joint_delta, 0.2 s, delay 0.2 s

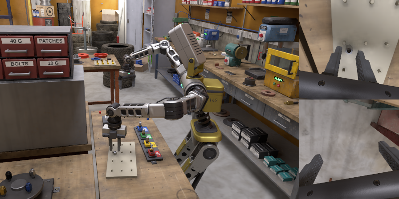R joints -41 136 26 87 -53 70 -114, 478 -355 132, 0 0 -100, 75 66 0, 110. L joints 109 61 -120 88 -80 78 -71, 470 378 49, -1 0 -100, -100 8 1, 29. Torso joints 396. Base. Camera 307 1503 757, 0 -93 -36, -100 -1 4

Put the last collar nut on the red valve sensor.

L484501498501493482505500 B500500500
